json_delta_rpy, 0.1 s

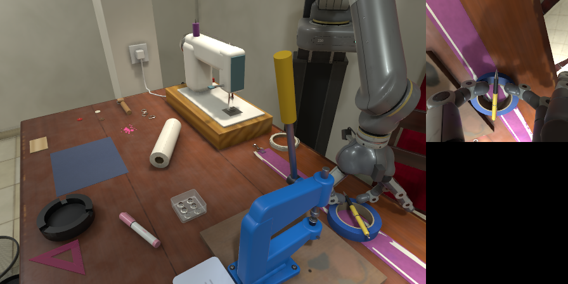R 669 53 792, 0 0 -100, -25 97 0, 28, tips 0 -27 157, 30 123 159, 0 24 160, -30 121 160. Camera 1219 -133 1293, -80 -23 -55, -25 97 -3

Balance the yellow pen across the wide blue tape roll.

{"arm": {"position": {"x": 0.1, "y": 0.0, "z": 0.8}, "grip": 0.19}}
